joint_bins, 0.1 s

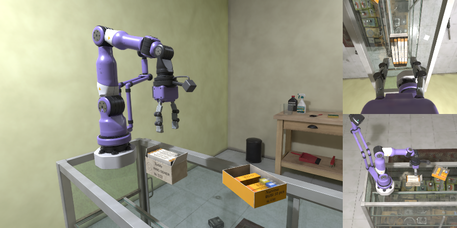R joints 21 -6 120 4 65 9, 223 -95 1254, 1 -4 -100, -55 -84 2, 50. Camera 342 -624 1380, -20 97 -16, 98 19 -4

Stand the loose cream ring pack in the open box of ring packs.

128 128 127 128 129 128 186
